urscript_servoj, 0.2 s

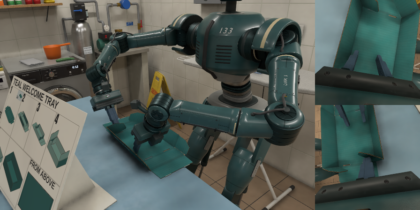R joints 82 46 -96 92 -68 57 -55, 487 -121 39, -2 56 -83, 100 2 -1, 0. L joints 61 33 -71 95 -96 68 -36, 466 34 17, 0 -52 -86, -100 1 0, 50. Torso joints 390. Base. Camera 829 644 477, -52 -75 -41, -81 59 -4
servoj([1.4345, 0.8023, -1.6737, 1.6060, -1.1807, 0.9955, -0.9648]) # right
rq_move(255) # right
servoj([1.0687, 0.5834, -1.2426, 1.6656, -1.6721, 1.1883, -0.6283]) # left
rq_move(138) # left
set_torso([0.390])
set_base([0.000, 0.000, 0.0000])

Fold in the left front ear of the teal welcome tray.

servoj([1.4255, 0.7385, -1.6712, 1.5574, -1.1861, 0.9870, -0.9513]) # right
servoj([1.0589, 0.5780, -1.2552, 1.6558, -1.6860, 1.1829, -0.6340]) # left
